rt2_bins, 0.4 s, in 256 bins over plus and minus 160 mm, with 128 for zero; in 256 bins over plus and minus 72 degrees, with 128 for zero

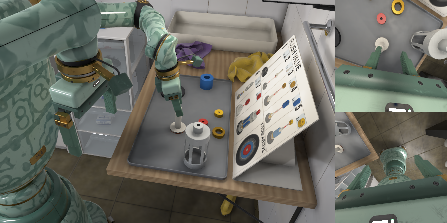R 409 -45 1123, 0 0 -100, 0 -100 0, 110. L 456 292 927, 23 9 -97, 39 -92 1, 48. Base. Camera 683 -359 1503, -28 70 -65, 93 38 0

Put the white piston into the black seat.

0 128 128 128 128 128 128 0 121 145 132 129 129 127 143 128 128 128
